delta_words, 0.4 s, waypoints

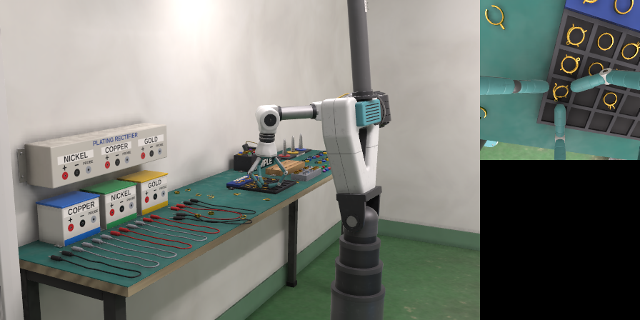R 93 543 2107, -4 100 8, 70 -3 72, 32, tips 0 -23 167, 20 11 167, -19 11 167. Base. Camera 542, 0 19 98, 100 0 0

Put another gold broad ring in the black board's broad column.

R left 54 up 14 near 87 tipnear 1 close 7t500502499i498499499m502498499 B500500500
